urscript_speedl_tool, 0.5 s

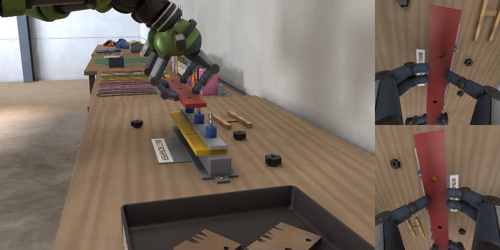R -4 149 786, 13 99 1, -98 13 -17, 27, tips 0 -22 127, 12 22 130, -12 22 130. L -31 148 937, 13 99 2, 98 -13 17, 27, tips 0 22 128, 12 -22 130, -12 -22 130. Base. Camera 280, 0 25 97, 100 1 0

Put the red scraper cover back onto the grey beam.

speedl(in_tool([0.001, -0.039, 0.036, 0.00, 0.00, 0.00]), a=5) # right
rq_move(229) # right
set_thumb([0.000, 0.000, 0.000]) # right
set_index([0.000, 0.000, 0.000]) # right
set_middle([0.000, 0.000, 0.000]) # right
speedl(in_tool([0.001, 0.040, 0.037, 0.00, 0.00, 0.00]), a=5) # left
rq_move(229) # left
set_thumb([0.000, -0.001, -0.002]) # left
set_index([0.000, 0.000, 0.000]) # left
set_middle([0.000, 0.000, 0.002]) # left
set_base([0.000, 0.000, 0.000])
